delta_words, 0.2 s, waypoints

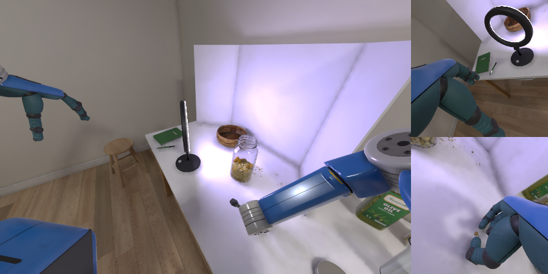R 223 587 256, 0 100 0, 89 0 46, 11, tips 17 29 106, 18 65 108, 6 43 74. L -394 182 337, 0 100 0, -26 0 -97, 96, tips 15 12 123, 21 -106 124, 4 -106 125. Base. Camera 1347, 0 55 84, 100 0 0

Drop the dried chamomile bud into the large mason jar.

R right 1 down 5 away 1 tipaway 0 close 1t500500500i500500500m500500500 L right 0 tipaway 0 B500500500
